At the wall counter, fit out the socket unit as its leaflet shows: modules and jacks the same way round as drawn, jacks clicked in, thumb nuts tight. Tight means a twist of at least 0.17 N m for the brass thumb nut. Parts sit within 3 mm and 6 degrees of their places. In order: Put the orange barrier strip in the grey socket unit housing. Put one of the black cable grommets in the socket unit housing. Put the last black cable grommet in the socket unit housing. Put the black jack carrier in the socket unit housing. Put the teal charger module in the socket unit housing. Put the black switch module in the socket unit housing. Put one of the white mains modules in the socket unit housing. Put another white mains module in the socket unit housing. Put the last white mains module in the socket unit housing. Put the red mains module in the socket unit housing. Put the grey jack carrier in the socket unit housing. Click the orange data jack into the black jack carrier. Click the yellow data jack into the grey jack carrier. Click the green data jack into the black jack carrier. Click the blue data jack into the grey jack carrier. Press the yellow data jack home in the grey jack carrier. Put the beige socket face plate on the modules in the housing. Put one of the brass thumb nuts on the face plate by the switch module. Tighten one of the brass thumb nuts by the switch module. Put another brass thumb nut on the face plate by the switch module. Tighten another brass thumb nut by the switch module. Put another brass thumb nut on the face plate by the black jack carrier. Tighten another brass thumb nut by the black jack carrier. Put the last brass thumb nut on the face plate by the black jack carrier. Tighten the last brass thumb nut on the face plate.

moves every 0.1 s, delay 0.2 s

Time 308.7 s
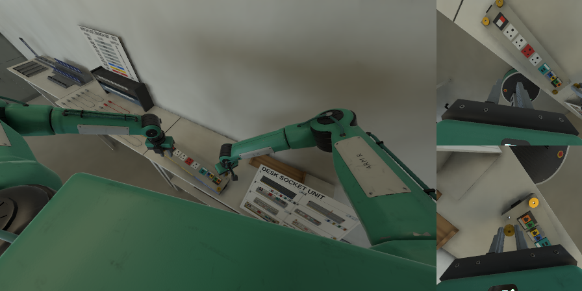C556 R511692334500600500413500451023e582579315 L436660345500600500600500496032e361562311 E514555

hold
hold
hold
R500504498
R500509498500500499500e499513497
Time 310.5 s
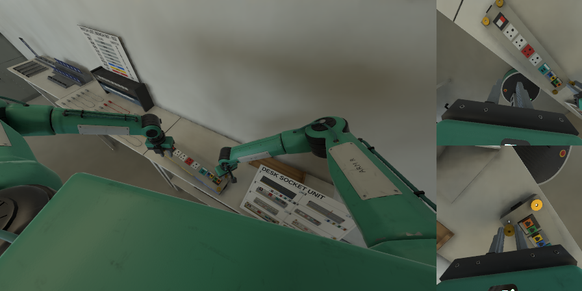C556 R511698333501600500413501451023e581585314 L436660345500600500600500496032e361563311 E514555

R505504493500500501500
R504507493
R503508495e504513495
R501506497e505516494
R501505498e505514494
hold
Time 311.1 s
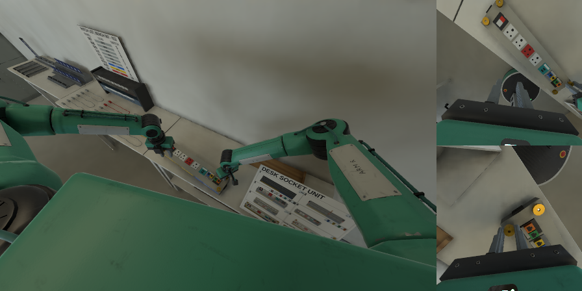C556 R512701331500600500413500451023e583588313 L437660345500600500600500496032e361563311 E514555

hold
hold
R501501499
R501503499500501500500
R500502498500504500500
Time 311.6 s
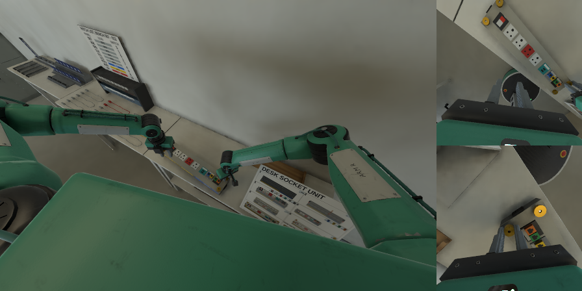C556 R512702331500600500413500451022e584591311 L436660345500600500600500496032e361563311 E514555

R501500498500510500500
R501499498500527500500
R501499498501543499500
R501499498501551499500
R501499498500550500500
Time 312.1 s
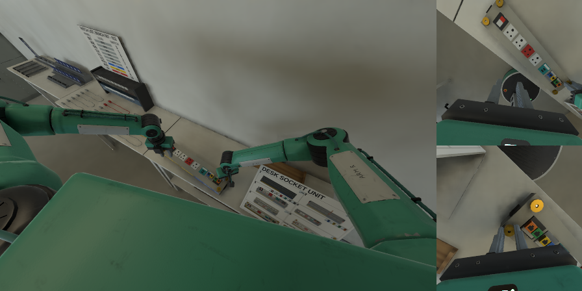C556 R512703331500600500403500477022e585593310 L437660345500600500600500496032e361563311 E514555

R501499498500538500500
R501499498500525500500
R501499498500519500500
R501499498500517500500
R501499498500518500500
